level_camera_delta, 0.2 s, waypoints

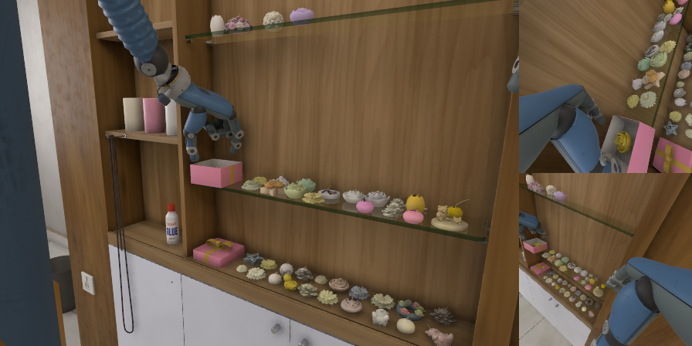R 341 -22 411, -24 97 9, 34 0 94, 154, tips 26 -17 196, 37 167 198, 7 168 200, -22 168 194. L -133 163 1031, -4 91 40, -91 13 -39, 63, tips 26 -14 198, 26 -136 200, 10 -70 120, -18 -65 106. Camera 509, 0 22 98, 100 0 0

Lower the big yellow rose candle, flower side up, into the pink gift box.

R501500500500500500500t500500500i500500500r500500500 L485505494504469503501t500501500i500499500m500500501r500500500
